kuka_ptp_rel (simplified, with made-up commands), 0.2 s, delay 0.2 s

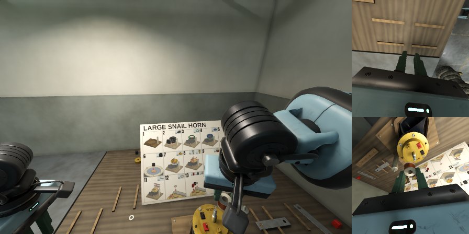R joints 142 34 -89 122 -84 95 -79, 432 -118 192, 29 -6 -96, 21 98 0, 28. L joints 135 71 -98 127 -82 93 -34, 397 318 102, 0 1 -100, -100 1 0, 20. Torso joints 378. Base. Camera 218 0 471, 94 0 -34, 0 -100 0

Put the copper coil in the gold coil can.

R: PTP_REL {A1 -0.85, A2 0.00, A3 -0.34, A4 0.68, A5 -1.14, A6 -0.76, A7 -0.73}
R: GRIP(22.2)
L: PTP_REL {A1 0.01, A2 0.06, A3 0.00, A4 0.05, A5 0.00, A6 0.00, A7 -0.01}
